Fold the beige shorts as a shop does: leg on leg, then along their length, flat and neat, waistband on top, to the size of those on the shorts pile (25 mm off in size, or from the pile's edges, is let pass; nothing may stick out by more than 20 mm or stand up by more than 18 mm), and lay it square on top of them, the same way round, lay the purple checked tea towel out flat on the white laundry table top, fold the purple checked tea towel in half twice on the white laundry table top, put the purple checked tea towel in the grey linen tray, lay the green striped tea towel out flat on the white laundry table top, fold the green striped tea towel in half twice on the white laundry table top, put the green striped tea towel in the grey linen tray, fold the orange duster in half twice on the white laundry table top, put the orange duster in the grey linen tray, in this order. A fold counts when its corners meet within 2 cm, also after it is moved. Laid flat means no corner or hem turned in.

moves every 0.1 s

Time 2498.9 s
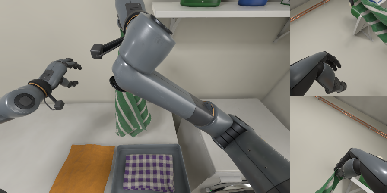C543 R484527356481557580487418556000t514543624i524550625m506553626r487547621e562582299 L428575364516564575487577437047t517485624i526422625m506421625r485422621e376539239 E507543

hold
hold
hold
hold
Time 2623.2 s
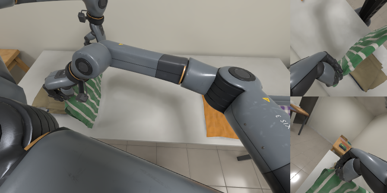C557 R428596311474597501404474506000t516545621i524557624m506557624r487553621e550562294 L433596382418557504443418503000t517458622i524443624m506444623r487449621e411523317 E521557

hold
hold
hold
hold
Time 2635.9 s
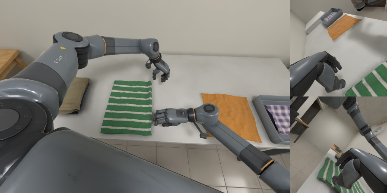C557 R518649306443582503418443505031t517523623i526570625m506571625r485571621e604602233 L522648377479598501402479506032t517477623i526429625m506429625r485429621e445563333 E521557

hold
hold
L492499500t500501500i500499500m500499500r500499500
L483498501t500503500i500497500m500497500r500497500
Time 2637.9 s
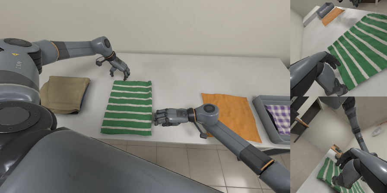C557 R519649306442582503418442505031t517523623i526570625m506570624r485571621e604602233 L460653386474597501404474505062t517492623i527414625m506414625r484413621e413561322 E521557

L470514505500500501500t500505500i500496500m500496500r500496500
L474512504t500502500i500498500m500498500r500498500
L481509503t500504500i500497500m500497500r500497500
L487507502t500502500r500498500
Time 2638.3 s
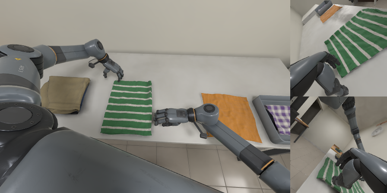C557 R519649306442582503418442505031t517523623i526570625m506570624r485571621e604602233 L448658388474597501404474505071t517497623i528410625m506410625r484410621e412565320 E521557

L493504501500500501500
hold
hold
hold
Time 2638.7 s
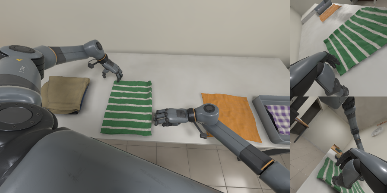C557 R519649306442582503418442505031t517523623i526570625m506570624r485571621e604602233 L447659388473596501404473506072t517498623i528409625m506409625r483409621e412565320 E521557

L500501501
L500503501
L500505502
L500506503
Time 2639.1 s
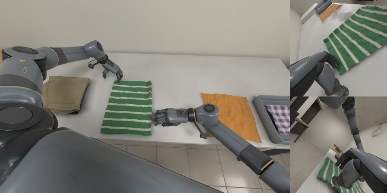C557 R519649306442582503418442505031t517523623i526570625m506570624r485571621e604602233 L447661389473596501404473505072t517498623i528409625m506409625r483409621e413567321 E521557

L500506503
L500506502501500501500
L499504503
L499503503
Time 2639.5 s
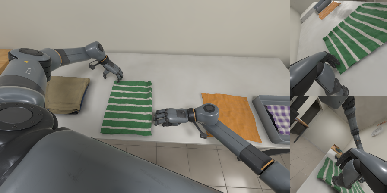C557 R519649306442582503418442505031t517523623i526570625m506570624r485571621e604602233 L446663391472596502404472505072t517498623i528409625m506409625r483409621e415569321 E521557

L498503504
L496502504
L495501505
L495501505
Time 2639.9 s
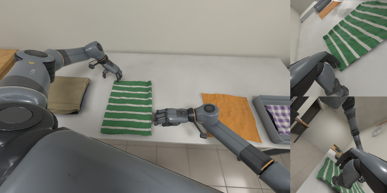C557 R519649306442582503418442505031t517523623i526570625m506570624r485571621e604602233 L445664393472596502404472505072t517498623i528409625m506409625r483409621e417570322 E521557

L495500504
L495500504
L495500504
L495500504
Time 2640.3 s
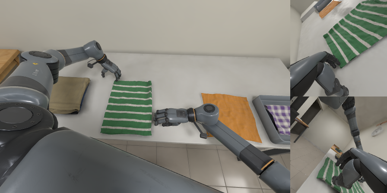C557 R519649306442582503418442505031t517523623i526570625m506570624r485571621e604602233 L442664394472596502404472505072t517498623i528409625m506409625r483409621e419572323 E521557

L495500504
L495500504
L495499504
L495499504
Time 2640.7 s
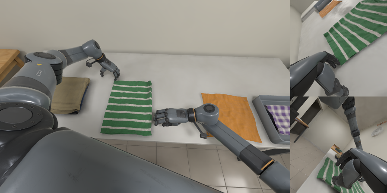C557 R519649306442582503418442505031t517523623i526570625m506570624r485571621e604602233 L440664396472596502404472505072t517498623i528409625m506409625r483409621e421573323 E521557

L494500504
L494500504
L495500504
L495499504
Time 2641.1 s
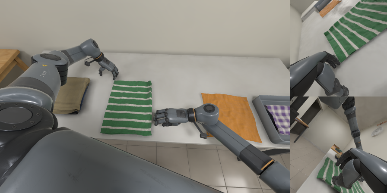C557 R519649306442582503418442505031t517523623i526570625m506570624r485571621e604602233 L438664398472596502404472505072t517498623i528409625m506409625r483409621e424575324 E521557

L496499503
L496498503
L495497503
L496496503
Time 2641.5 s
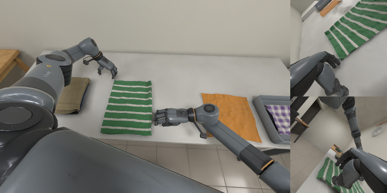C557 R519649306442582503418442505031t517523623i526570625m506570624r485571621e604602233 L436663400473596502404472505072t517498623i528409625m506409625r483409621e427576324 E521557

L496495503
L497494502
L498494501499499500500
L499494501
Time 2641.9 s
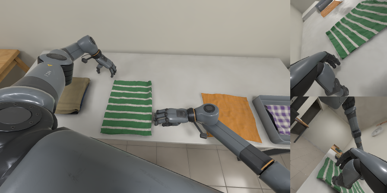C557 R519649306442582503418442505031t517523623i526570625m506570624r485571621e604602233 L435660401473596501404473505072t517498623i528409625m506409625r483409621e428576325 E521557

L500494500500500500500
L501494499
L502495499
L503495498
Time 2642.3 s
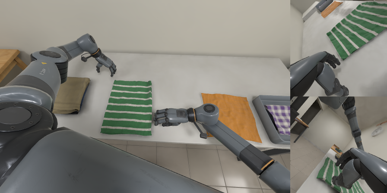C557 R519649306442582503418442505031t517523623i526570625m506570624r485571621e604602233 L435658400472596502404472505072t517498623i528409625m506409625r483409621e425573325 E521557

L504494498
L504494497
L505495496
L504496497
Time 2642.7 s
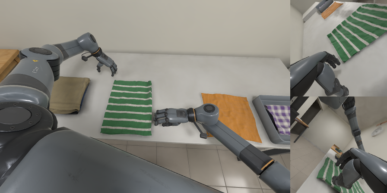C557 R519649306442582503418442505031t517523623i526570625m506570624r485571621e604602233 L437656399472596502404472505072t517498623i528409625m506409625r483409621e421570324 E521557

L503497498
L503498498
hold
hold
hold
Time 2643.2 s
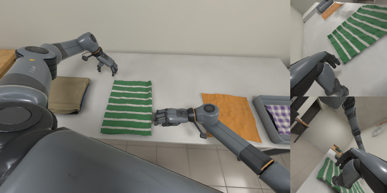C557 R518649306442582503418442505031t517523623i526570625m506570624r485571621e604602233 L438655398472596502404472505072t517498623i528409625m506409625r483409621e419568324 E521557

hold
R503498502500503499500r500499500 L504498498500498499500t500499500r500501500
R507497504500507499500t500502500i500499500m500499500r500498500 L508496496501496498500t500497500i500502500m500503500r500503500
R512496505499511499500t500503500i500498500 L512493493501494496500t500496500i500501500m500501500
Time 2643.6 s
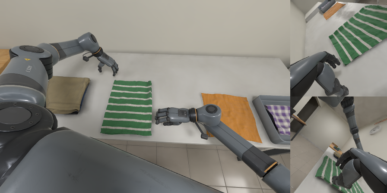C557 R521648308444582507418443511030t517523623i526570625m506570624r485570621e605601231 L440654397474597501403474501070t517496623i528410625m506410625r484410621e417567323 E521557

R514495506499514498500t500501500m500498500r500498500 L515491490501492494500t500491500i500504500m500502500r500504500
R515495507499515498500t500501500m500499500 L516490489502491494500t500497500m500503500
R514495507499515498500t501506499i500496499m500498500r500498500 L517491490502491494500t500495500m500502500r500504500
R513496508499515498500t500499500i500499500m500501500 L517492490501491494500t501488500i500507500m500506500
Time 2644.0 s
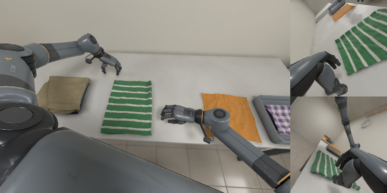C557 R527646311449584517421446531024t517527623i525567624m506568624r486568621e608599224 L448650393483599500402483487061t517490623i527413625m506413625r484414621e408563319 E521557

R513496509500515498500t500504500i500497500m500499500r500498500 L517493489501491494500t500498500i500504500m500504500r500504500
R513497508500515498500t500499500i500499500m500498500 L517493490501491494500i500504500m500505500
R512496507499515498500t500502500m500499500r500498500 L517494489501491494500t500498500i500502500m500502500r500504500
R512497507499515498500t501508498i500496499m500497499 L518494489501492494500t499500500m500502500r500502500
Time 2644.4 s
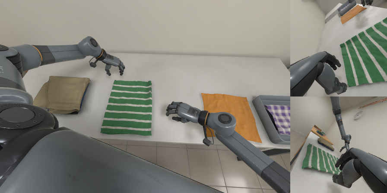C557 R533645315457586527429449549022t517528623i525565624m506567624r486566621e610596218 L456647388491600500404492473052t517486624i527418625m506417625r484418621e403559314 E521557

R511498508499515498500t500502500i500499500m500497500r500498500 L518495488502492494500t500498500r500504500
R511499508499515498500t500502500i500498500m500499500 L518496488502491494500t500491499i500506499m500504499
R510498508499515498500t499497502i500500501m500499501r500498500 L518497488501491494500t500497500i500505500m500505500r500505500
R509499508499515498500t500499500 L519498488501491494500m500505500
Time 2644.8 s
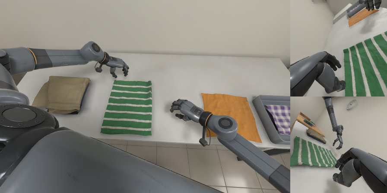C557 R538644319466588534439452563017t517530623i525563624m506565624r486564621e613592216 L463646383499600501408499462042t517480623i526423624m506421624r485422621e399557311 E521557

R508500508499515498500t500506498i500496499m500497499r500498500 L519499489502491494500t500498500i500502500m500501500r500505500
R508499508499514498500t500501500i500499500m500499500 L519500488503491494500t501489498i500506499m500503499
R509499509499514499500t500505499i500497499m500499499r500498500 L519500488503490495500t500497500i500505500m500505500r500504500
R509500509499515500500t500497502i500500501m500499501 L520500487504490496500t500499500i500504500r500503500
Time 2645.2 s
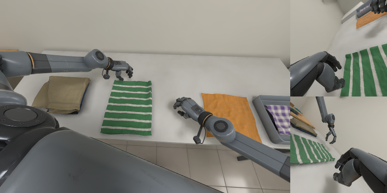C557 R542644323477589539456454577013t517533623i525561624m506563624r486562621e620580225 L473645377507600506416509447032t517475623i526428624m506426624r485427621e396556308 E521557

R509501508499516500500t500499500i500499500m500499500r500498500e506481522 L520500486504490496500t500500501i500503501m500504501r500505500
R509501508498516499500t500506499i500496499m500497500 L521500485504490496500i500504500m500505500
R509501508498515499500t500503500i500498500m500496500r500498500 L522500485504490496500t500497500i500502500m500501500r500505500
R507502508498515499500t500503500i500498500m500499500 L522500486504490496500t501488497i499508498m500504499r500504500
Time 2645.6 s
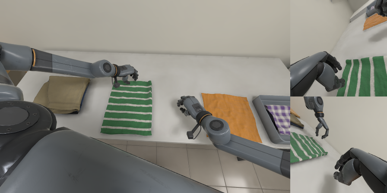C557 R547644327487590541475457587007t517536623i525559624m506560625r486560621e622575233 L483645371512598514426518435027t517475623i525431625m506430625r486432621e399548312 E521557

R507503508499515499500t500498501i500501501m500499500r500498500 L522500486504490496500t500497500i500505500m500504500r500504500
R507503508499515500500t500499500i500499500m500499500 L520502485504490496500t500498500m500505500r500504500
R506503508498515500500t500505499i500497499m500497499r500498500 L519503484504489497500t499501502i500502501m500504501r500505500
R505503508498515499500t500499500i500499500m500501500e493509512 L520503485504489497500t500499501i500503500m500505500
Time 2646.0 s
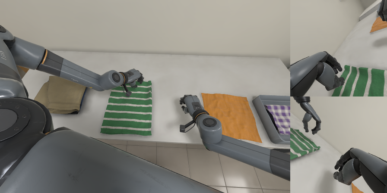C557 R550646330495591541493459591007t517535623i525558624m506559624r486558621e619578236 L490646365514597521437525427019t517471623i525436625m506434625r486437621e406545318 E521557

R504503509499515499500t500505499i500497499m500499499r500498500 L521503485504490496500t500497501i500505500m500505500r500505500
R505504510499515499500t500499501i500500501m500499501 L521504484504490496500t500495500i500505500m500506500
R505504509498515499500t500501500i500499500m500499500r500496500 L522504484504489496500t500495500i500505500m500505500r500505500
R504504507498514500500t501509497i500495498m500497499 L521503486504490497500t500494500i500505500m500505500r500505500
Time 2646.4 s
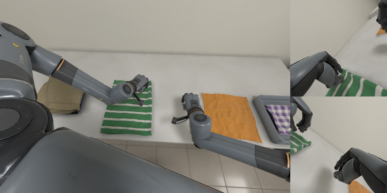C557 R552648334506592538516462591004t517537623i524557624m506558624r487555621e615584241 L501647358516594529453533418007t517466624i524442625m506442625r486442621e412551323 E521557

R504504506499512500500t500502501i500496500m500496500r500496500 L518503487503492497500t500495500i499505500m500506500r500505500e517516509
R503503504499509499500t500501501r500497500 L513503490502494498500t500495500i499505500m500506500r500505500e515512507
R501502503500506499500t500499502i500498501m500497501 L509502493502496499500t500494500i500504500m500505500
R500501502500503500500t500501500i500499500m500499500 L505501497t500493498i500505499m500502499
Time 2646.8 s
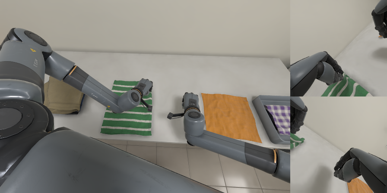C557 R554650336511593536527463589000t517539624i524553625m506554625r487552621e611588244 L506649354515593533460537416000t517461624i524447625m506447625r487447621e418558326 E521557

Rt501509497i500495498m500497499 Lt502483493i499510496m500505497
Rt502519492i499489495m500495497 Lt502481492i499512495m500506497
Rt504527487i499484493m500492496 Lt503481493i499512495
Rt503518492i499488495m500495498 Lt502490497i499507497m500503499
Rt502509497i499493498m500498500 Lt501499499i500502499m500501500
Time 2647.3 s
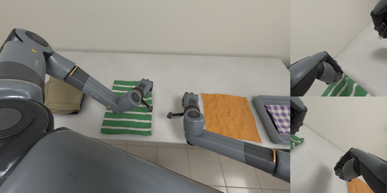C557 R554649336511593535527463589000t516545622i524552624m506552623r487552621e611589244 L506649354515593534460537416000t516456623i524448625m506449624r487448621e419558326 E521557

Rt501500500i500498500m500501501 Lt501500499i500502499m500501500
Rt501498500i500499499 Lt500499499
Ri500499499 L500500501t500497499
Rt500501499
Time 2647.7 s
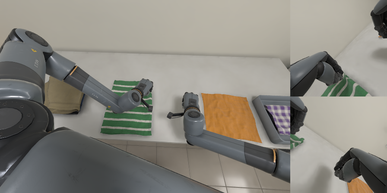C557 R554649336511593536527463589000t516542622i524553624m506552624r487552621e611589244 L506649355515593534460537416000t516459623i524448625m506449624r487448621e419558326 E521557

hold
Ri500498500
B496500500
B486500500
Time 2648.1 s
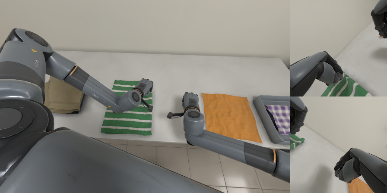C558 R553650335511593535527463589000t516542622i524553625m506553624r487552621e611588243 L506649354515593533460537416000t516459623i524448625m506449624r487448621e419558326 E521557

Rt501502500 B471500499
L497497496 B457501493
B448501489
B443502491
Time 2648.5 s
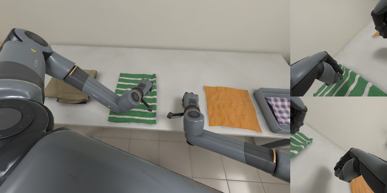C557 R554649336511593536527463589000t516542623i524553625m506553624r487552621e612589247 L506649355516593534460537416000t516459623i524448625m506449624r487448621e420558329 E521557

Ri500498499 B444502493
B451502494
B460502496
B474502497
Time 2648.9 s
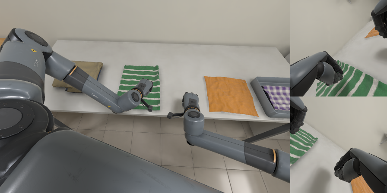C557 R554649336511593536527462589000t516542623i524553625m506553624r487552621e612589247 L506648355516593534460537416000t516459623i524448625m506449624r487448621e419558328 E521557

B489502499
R502502503 B498502509
B501502526
R499501502 B501502546
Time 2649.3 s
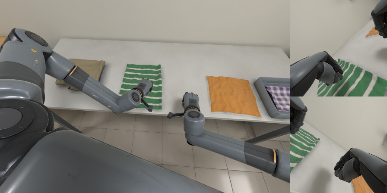C557 R553650336510593535527463589000t516542623i524553625m506553624r487552621e610588241 L506649354515593533460537416000t516459623i524448625m506449624r487448621e419558326 E521557

L497499499 B500502560
R496498499 L496499498500499499500 B499502565
Rt501503500i500497499 B500502564
L501500500 B500502557
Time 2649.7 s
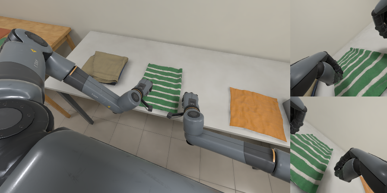C557 R554649336511593536527463589000t516542623i524553625m506553624r487552621e612589242 L506649355516593534461537416000t516459623i524448625m506449624r487448621e421558328 E521557

B500502544
B500502528
R501499498t501502499m500499500 L501499499
L502499499501501500500
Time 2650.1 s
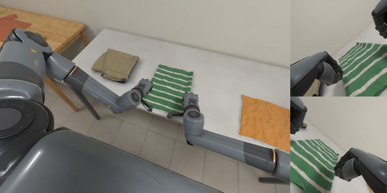C557 R554649336511593535527463589000t516542623i524553625m506553625r487552621e612589244 L506649355516593534461537416000t516459623i524448625m506449624r487448621e419558326 E521557

R502500499
hold
hold
hold
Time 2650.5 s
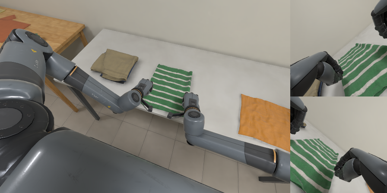C557 R554649336511593536527463589000t516542623i524553625m506552625r487552621e611589244 L506649355516593534461538416000t516459623i524448625m506449624r487448621e418558326 E521557

L499500500
hold
hold
Ri500498499 B500500500 E497499
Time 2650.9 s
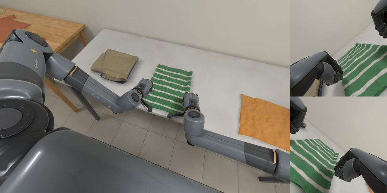C557 R554649336511593536527463589000t516542623i524553625m506552625r487552621e611589244 L506649355516593534461538416000t516459623i524448625m506449624r487448621e418558326 E521557

E482491
E462482
E450476
E458480
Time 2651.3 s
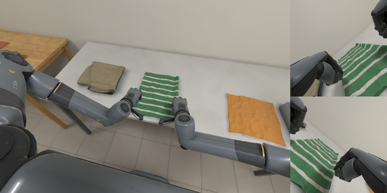C553 R537651342505593537513463592000t516542623i524553625m506552625r487552621e608590260 L488650353511593536474538411000t516459623i524448625m506449624r487448621e405560311 E512553

hold
hold
hold
hold
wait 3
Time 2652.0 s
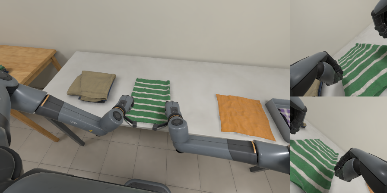C552 R531651343503593537508463592000t516542623i524553625m506552625r487552621e606590266 L481650352508593537479538410000t516459623i524448625m506449624r487448621e401560305 E509552

R500503500e500503500 L500503500e500503500
R500510500e500510500 L500510500e500510500
R500517500e500517500 L500517500e500517500
R500518500e500518500 L500518500e500518500
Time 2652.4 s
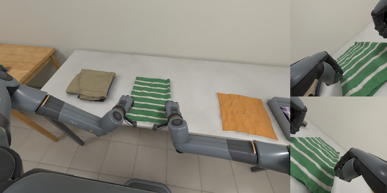C552 R531652343503593537508463593000t516542623i524553625m506552625r487552621e606589266 L481651352508593537479538410000t516459623i524448625m506449624r487448621e401559305 E509552

R500513500e500514500 L500513500e500513500
Le500505500
hold
hold
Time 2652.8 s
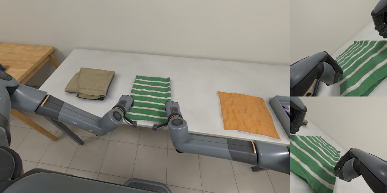C552 R531651343503593537508463592000t516542623i524553625m506552625r487552621e606590266 L481650352508593537479538410000t516459623i524448625m506449624r487448621e401560305 E509552

hold
hold
R500503501 L500503500
R500506501 L500506500
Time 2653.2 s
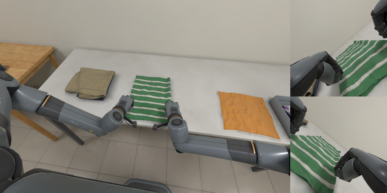C552 R531652344503593537508463592000t516542623i524553625m506552625r487552621e606591266 L481652352508593537479538410000t516459623i524448625m506449624r487448621e401560305 E509552

R499509501 L499508501
R499512501 L499511501
R499513501 L499513501
R499513502 L499513501
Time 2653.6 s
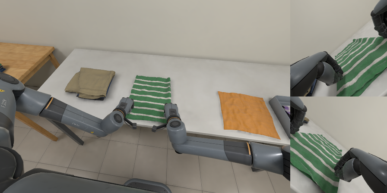C552 R530657344503593537508463592000t516542623i524553625m506552625r487552621e605593266 L480657352508593537479538410000t516459623i524448625m506449624r487448621e402564306 E509552

R499511501 L499511502500499500500
R500510501 L500509501
R500508501 L500507500
R499505501500499500500 L499505500
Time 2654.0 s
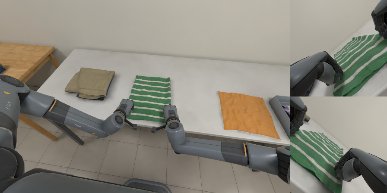C552 R530661345503593537508463592000t516542623i524553625m506552625r487552621e603595265 L480660353508593537480538410000t516459623i524448625m506449624r487448621e403567306 E509552

Rt501507498i500495499m500498499r500496500
Rt503517493i499488496m500495497
Rt504526488i499483493m500493496
Rt504525488i499483492m500493496
hold
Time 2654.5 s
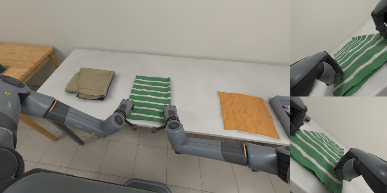C552 R530662345503593537507463593000t515545622i524551625m506552624r487548621e603595265 L480661353508593537480538410000t516459623i524448625m506449624r487448621e403567306 E509552

hold
L500500500
R500501500 L500501500
R500502500
R500502499 L500502500
R500502499
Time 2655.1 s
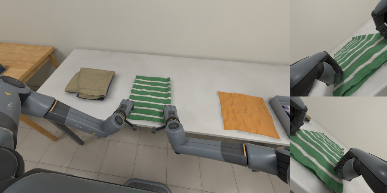C552 R530662345503593537507463593000t515545622i524551625m506552624r487548621e603595265 L480661353508593537480538410000t516459623i524448625m506449624r487448621e404567306 E509552

R500502500 L500501500
R500502500 L500501500
R500502500
R500502500 L500501500
